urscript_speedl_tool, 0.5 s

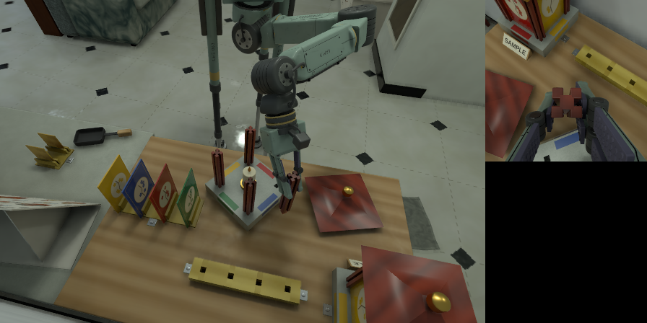R 122 504 316, 22 83 -51, -92 0 -40, 22. Base. Camera 724, 2 79 61, 100 -2 0

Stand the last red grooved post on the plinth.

speedl(in_tool([-0.150, -0.072, -0.067, 0.31, -0.01, -0.49]), a=5)
rq_move(255)
set_base([0.000, 0.000, 0.000])
